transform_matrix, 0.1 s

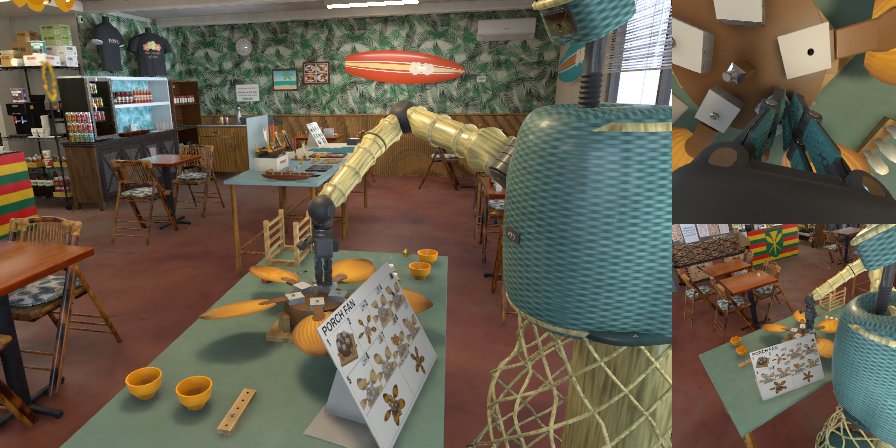R 587 -458 893, 0 0 -100, 3 -100 0, 9. Base. Camera 752 985 1491, -14 -95 -27, -99 15 -2
matrix: 1.000 0.026 0.003 0.587 0.026 -1.000 0.003 -0.458 0.003 -0.002 -1.000 0.893; gripper: 0.009
base: 0.000 0.000 0.000

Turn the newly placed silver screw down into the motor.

matrix: 0.902 -0.432 -0.006 0.583 -0.432 -0.902 0.002 -0.465 -0.006 0.001 -1.000 0.893; gripper: 0.000
